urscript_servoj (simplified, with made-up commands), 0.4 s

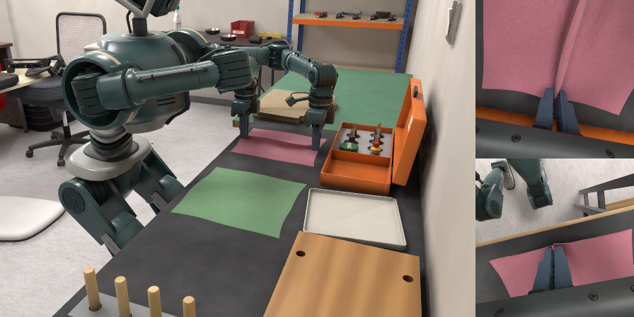R joints 101 -17 -99 92 101 -77 108, 267 171 22, 0 1 -100, 2 100 1, 3. L joints 89 38 -89 93 89 -90 54, 495 167 21, 0 0 -100, 1 100 0, 7. Torso joints 261. Base. Camera 665 -967 494, -31 85 -42, 94 35 1
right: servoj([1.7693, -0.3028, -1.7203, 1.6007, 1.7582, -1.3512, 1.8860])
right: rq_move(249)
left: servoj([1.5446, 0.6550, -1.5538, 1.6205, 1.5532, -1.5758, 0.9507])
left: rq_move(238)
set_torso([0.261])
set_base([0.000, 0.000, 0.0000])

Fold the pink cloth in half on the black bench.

right: servoj([1.8930, -0.2137, -1.5548, 1.6528, 1.8830, -1.4829, 1.8732])
right: rq_move(242)
left: servoj([1.6878, 0.5886, -1.4947, 1.5746, 1.6724, -1.7135, 0.9815])
left: rq_move(246)
set_torso([0.262])
set_base([0.000, 0.000, 0.0001])
